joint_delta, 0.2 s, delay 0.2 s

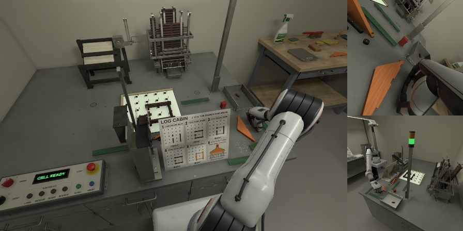R joints 52 56 80 57 29 -119, 586 -523 800, 0 -20 -98, 100 1 0, 17, tips 24 40 155, 24 94 156, 9 62 93, -14 58 83, -31 58 75. Torso joints 575. Base. Head -12 47. Camera 20 137 1642, 67 -14 -73, -21 -98 0

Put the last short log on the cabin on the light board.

R494473509455515536486t500504498i501495498m500502496r500502496l500501498 B500500500 E501500
